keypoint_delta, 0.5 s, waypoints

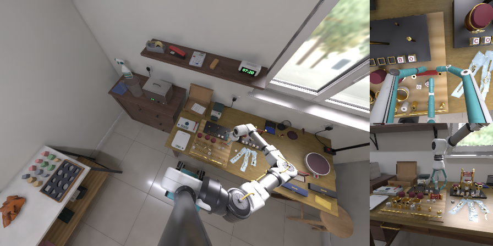R 423 1175 351, 1 100 0, 53 0 -85, 30, tips 0 -22 200, 18 11 199, -19 11 199. Base. Camera 1257, 0 91 42, 100 0 0

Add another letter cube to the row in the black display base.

R578536425521499502475499496i500500500m501499500 B500500500
